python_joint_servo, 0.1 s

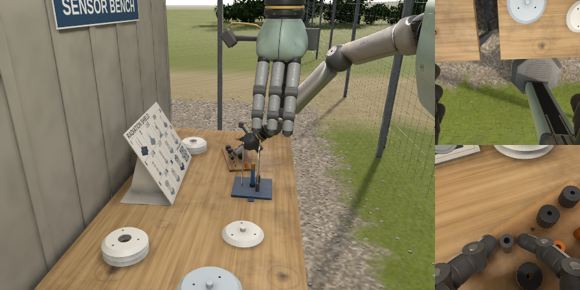R joints 67 46 -124 62 3 -21 -152, 704 -477 44, 73 -16 -66, -18 -98 5, 19, tips 0 -20 145, 23 103 129, 0 18 147, -23 99 132. L joints 156 51 -140 113 -84 36 -134, 448 352 496, 0 0 -100, 0 -100 0, 126, tips 0 76 145, 23 -74 147, 0 -74 147, -23 -74 147. Torso joints 938. Base. Camera 397 915 660, 25 -89 -38, -96 -27 0
right.servo_j([1.173, 0.806, -2.171, 1.074, 0.051, -0.373, -2.659])
right.gripper.move(0.019)
right.move_thumb(0.000, -0.020, 0.145)
right.move_index(0.023, 0.103, 0.129)
right.move_middle(0.000, 0.018, 0.147)
right.move_ring(-0.023, 0.099, 0.132)
left.servo_j([2.731, 0.892, -2.442, 1.969, -1.464, 0.633, -2.335])
left.gripper.move(0.126)
left.move_thumb(0.000, 0.076, 0.145)
left.move_index(0.023, -0.074, 0.147)
left.move_middle(0.000, -0.074, 0.147)
left.move_ring(-0.023, -0.074, 0.147)
torso.move(0.938)
base.move(0.000, 0.000, 0.000)

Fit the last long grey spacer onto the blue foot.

right.servo_j([1.169, 0.803, -2.171, 1.068, 0.053, -0.371, -2.658])
right.gripper.move(0.010)
right.move_thumb(0.000, -0.015, 0.145)
right.move_middle(0.000, 0.013, 0.147)
right.move_ring(-0.023, 0.102, 0.129)
